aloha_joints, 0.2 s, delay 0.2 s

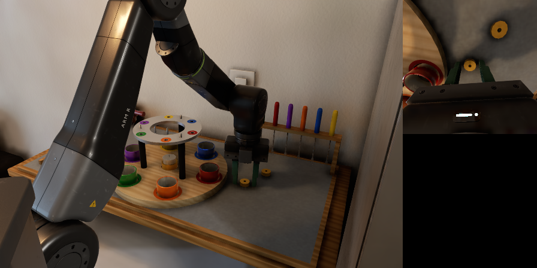R joints 49 43 84 0 53 -23, 351 -430 30, 0 1 -100, -43 -90 0, 40. Torso joints 462. Base. Camera -337 -146 511, 88 -21 -42, -23 -97 -1
[0.850, 0.751, 1.465, 0.000, 0.931, -0.404, 0.36, 0.462, 0.000, 0.000, 0.000]

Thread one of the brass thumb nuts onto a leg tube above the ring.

[0.850, 0.751, 1.473, 0.003, 0.914, -0.406, 0.19, 0.462, 0.000, 0.000, 0.000]
